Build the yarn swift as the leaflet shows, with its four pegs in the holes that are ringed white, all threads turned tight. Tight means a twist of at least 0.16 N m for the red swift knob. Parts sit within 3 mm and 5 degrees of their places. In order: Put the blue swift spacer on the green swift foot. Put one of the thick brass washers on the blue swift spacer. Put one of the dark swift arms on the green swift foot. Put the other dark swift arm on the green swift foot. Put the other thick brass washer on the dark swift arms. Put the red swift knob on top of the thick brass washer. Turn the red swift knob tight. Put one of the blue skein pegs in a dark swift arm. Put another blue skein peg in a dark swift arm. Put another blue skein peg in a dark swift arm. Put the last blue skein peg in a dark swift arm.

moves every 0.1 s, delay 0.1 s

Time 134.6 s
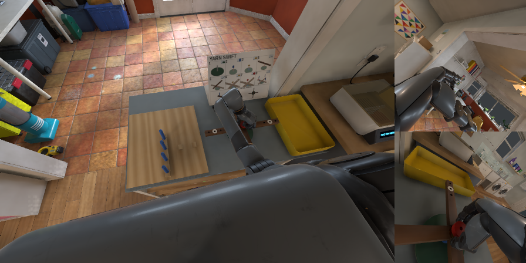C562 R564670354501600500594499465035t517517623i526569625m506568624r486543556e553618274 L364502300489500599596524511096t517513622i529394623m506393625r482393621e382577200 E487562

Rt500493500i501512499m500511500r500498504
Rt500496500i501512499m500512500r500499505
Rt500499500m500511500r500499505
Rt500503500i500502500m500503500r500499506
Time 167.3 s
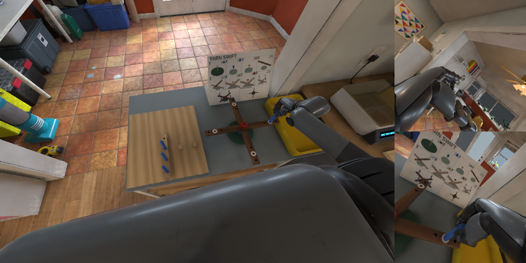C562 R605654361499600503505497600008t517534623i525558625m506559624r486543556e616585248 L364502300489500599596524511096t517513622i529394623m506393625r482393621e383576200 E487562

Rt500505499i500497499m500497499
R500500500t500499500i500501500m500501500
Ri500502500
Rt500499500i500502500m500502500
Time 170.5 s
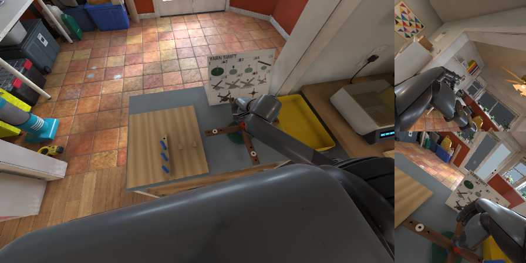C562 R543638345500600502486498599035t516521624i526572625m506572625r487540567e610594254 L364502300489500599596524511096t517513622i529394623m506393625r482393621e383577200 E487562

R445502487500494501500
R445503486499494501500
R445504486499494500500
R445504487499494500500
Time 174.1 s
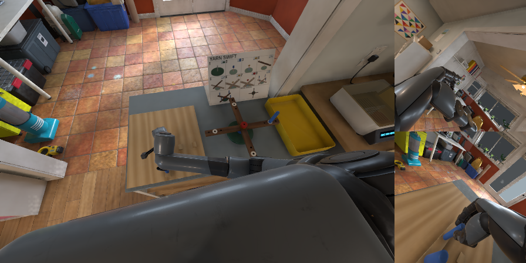C562 R454666323500600500455500589010t517534623i525560625m506560624r487540563e553617277 L364502300489500599596524511096t517513622i529394623m506393625r482393621e383577200 E487562

R501479501t501512496m500494497r500500497e501499505
R503470501500501500500t501510497m500494498r500500497e501498506
R509464505500504500500t501509497i500495498m500495498e503498505
R516463511500506500500r500501497
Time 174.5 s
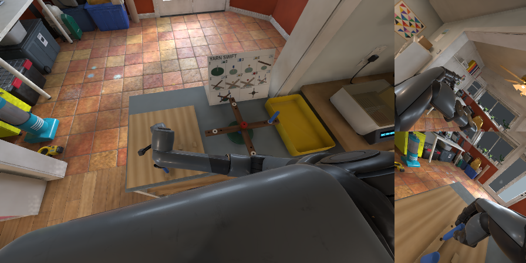C562 R456654324499600500457499590009t517534623i525559624m506560624r487540560e554616279 L364502300489500599596524511096t517513622i529394623m506393625r482393621e383577200 E487562

R526465518500509500500
R534469522500512500500t501512497i500494499m500494498
R540475526501513499500t503521493i499490497m500490496r500501499
R542480528501513499500t503527489i499486495m500487494
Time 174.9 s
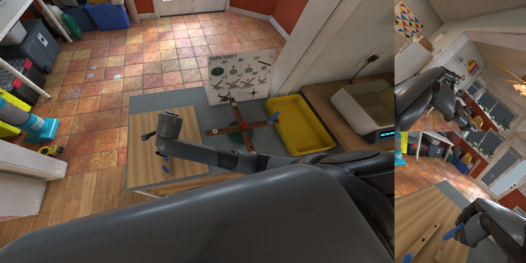C562 R467642332499600501470499595009t517534623i525560625m506560624r487541558e557616279 L364502300489500599596524511096t517513622i529394623m506393625r482393621e383577200 E487562

R544484529501513500500r500501499e518497502
R544487529500513500500t503527489i499484494m500485493e518496502
R545490530500513499500e516496501
R544492530501513499500i499485494e515497501
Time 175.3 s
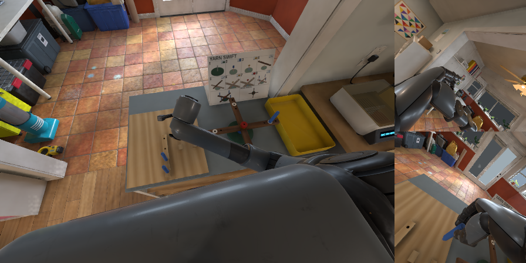C562 R486635345499600502488498599008t516535623i525559624m506559624r486542557e565615279 L364502300489500599596524511096t517513622i529394623m506393625r482393621e383577200 E487562

R545494530501513500500e515497501
R545496530501513500500e514496501
R546498530501514499500e513495501
R545499530501513499500
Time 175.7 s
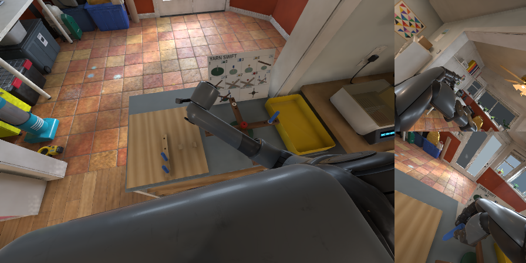C562 R507633359500600503510497599008t516535623i525559624m506559624r486542557e572613280 L364502300489500599596524511096t517513622i529394623m506393625r482393621e383577200 E487562

R546500531501513500500
R545502530501513500500
R545503530501513499500
R545504530501513499500e508494508
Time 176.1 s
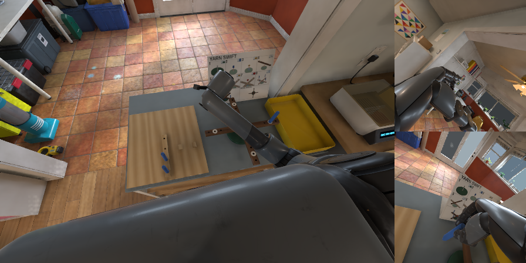C562 R527634373501600503529496596008t516535623i525559624m506559624r486542557e576611281 L364502300489500599596524511096t517513622i529394623m506393625r482393621e383577200 E487562

R545506530501513499500e508493509
R544508530501513500500e505494509
R543512529501513500500e503494509
R541514527501512499500
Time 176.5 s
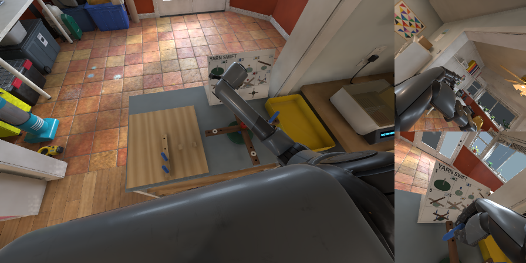C562 R546637386502600504547496588008t516535623i525559624m506559624r486542557e578608285 L364502300489500599596524511096t517513622i529394623m506393625r482393621e383576200 E487562

R532517521501508499500
R523519515501505500500
R512516508
R504511502
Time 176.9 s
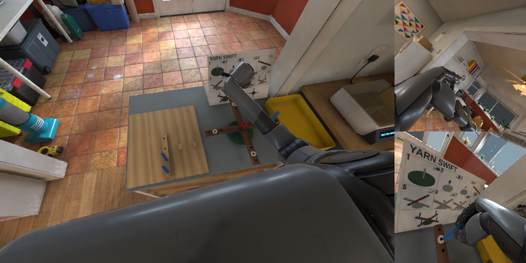C562 R556645393502600504555495584008t516535623i525559624m506559624r486542557e578607287 L364502300489500599596524511096t517513622i529394623m506393625r482393621e383577199 E487562

R499506499
R499503499
hold
hold
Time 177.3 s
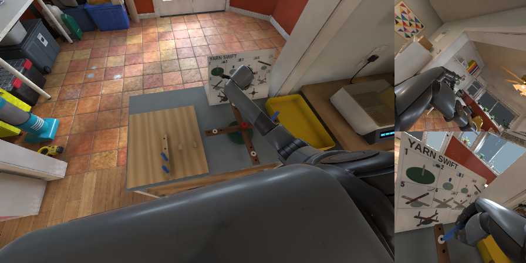C562 R556646393503600505555495584008t516535623i525559624m506559624r486542557e578607287 L364502300489500599596524511096t517513622i529394623m506393625r482393621e383577200 E487562

hold
R500502502499500500500
R501505504
R501506503
R500506502t505527488r500501500
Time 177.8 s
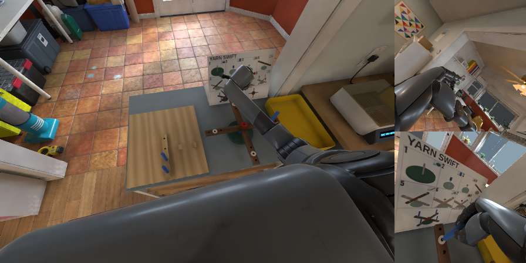C562 R556648394503600504554496584008t516535623i525559624m506559624r486542557e577607288 L364502300489500599596524511096t517513622i529394623m506393625r482393621e383577200 E487562

R500506501
R500506500
R500505499
R500504499499500500500
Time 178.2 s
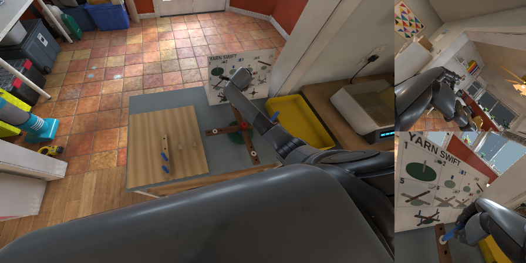C562 R556651394503600504555496584007t517535623i525559625m506559624r486543557e577607288 L364502300489500599596524511096t517513622i529394623m506393625r482393621e383577200 E487562

hold
hold
hold
R500503500501500499500
R500505500
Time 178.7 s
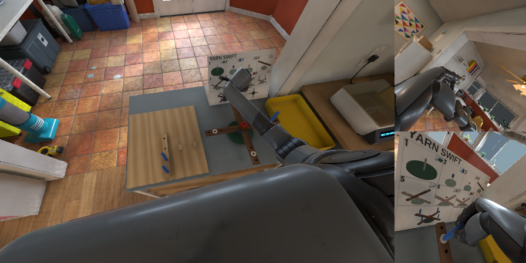C562 R556651394503600503555496584007t517535623i525559625m506559624r486543557e577608288 L364502300489500599596524511096t517513622i529394623m506393625r482393621e383577200 E487562

R499506499501500499500
R500505499
R500504500
R500503500t502520493i499489496m500489495
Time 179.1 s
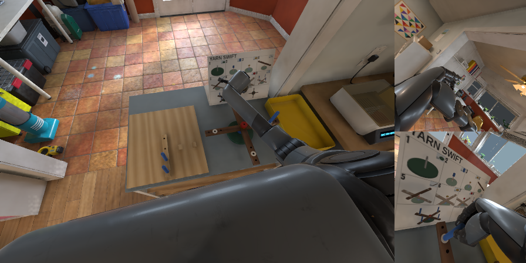C562 R556654394504600504554494584007t517535623i525559625m506559624r486543557e576608287 L364502300489500599596524511096t517513622i529394623m506393625r482393621e383577200 E487562

Rt501507498i500496499m500496498
Rt500499500i500501500m500501500
Rt500499500i500501500
Rt500499500i500502500m500502500
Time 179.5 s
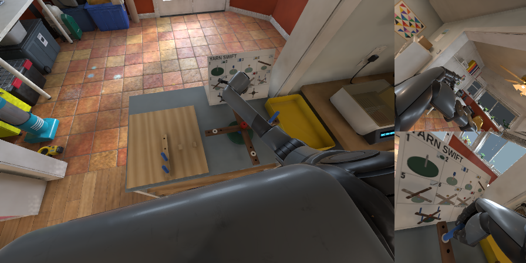C562 R556654394504600504554494584010t517533623i525560625m506560625r486543557e576608287 L364502300489500599596524511096t517513622i529394623m506393625r482393621e383577200 E487562

Rt500498500i500502500m500502500
Rt500495500i501506500m500506500r500499501
Rt500493500i501507500m500507500r500499505
Rt500495500i500505500m500505500
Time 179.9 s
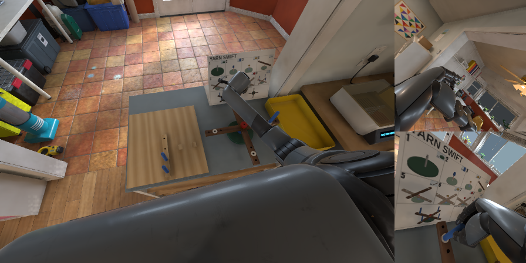C562 R556654394504600504554494584016t517531623i525563625m506563625r486543557e576608287 L364502300489500599596524511096t517513622i529394623m506393625r482393621e383577200 E487562

Rm500502500r500499505
Rr500499505
Rm500499500
Rr500499504
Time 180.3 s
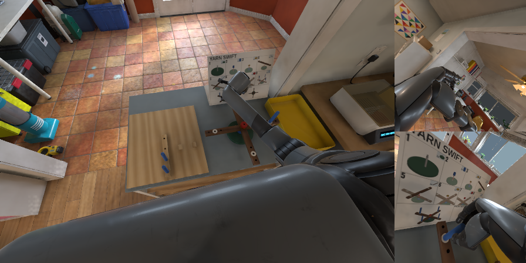C562 R556654394504600504554494584025t517526623i525568625m506568625r487541563e576608287 L364502300489500599596524511096t517513622i529394623m506393625r482393621e383577200 E487562

Rr500499502
hold
R500499500t500497500i500502500m500503500
R500494500t500495500i500504500m500505500
R500488500t500496500
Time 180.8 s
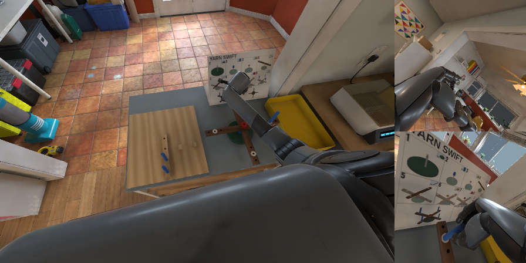C562 R556654394504600504554494584027t517525623i526569625m506569625r487540567e576608287 L364502300489500599596524511096t517513622i529394623m506393625r482393621e383577200 E487562

R500480500
R499475498e506496503
R493476494500499500500
R486481488500497500500
